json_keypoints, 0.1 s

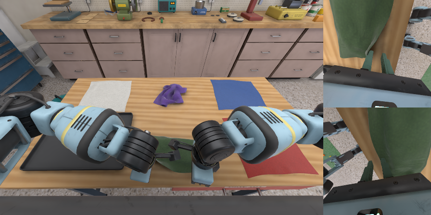R 282 -114 892, -7 -1 -100, 98 -19 -6, 24. L 311 48 892, 17 0 -98, -97 18 -17, 24. Base. Head 0 49. Camera 169 0 1356, 66 0 -75, 0 -100 0
{"right": {"points": [289.7, -112.3, 1011.5, 260.0, -109.4, 893.2, 303.3, -117.8, 890.3]}, "left": {"points": [290.4, 48.6, 1009.9, 290.2, 52.3, 888.0, 332.5, 44.4, 895.5]}, "base": [0.0, 0.0, 0.000], "head": [-0.001, 0.849]}

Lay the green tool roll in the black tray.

{"right": {"points": [298.1, -113.1, 1026.0, 261.2, -110.1, 909.7, 304.2, -118.5, 904.3]}, "left": {"points": [295.3, 49.0, 1026.2, 287.1, 52.8, 904.4, 331.4, 44.6, 909.6]}, "base": [0.1, 0.1, 0.000]}
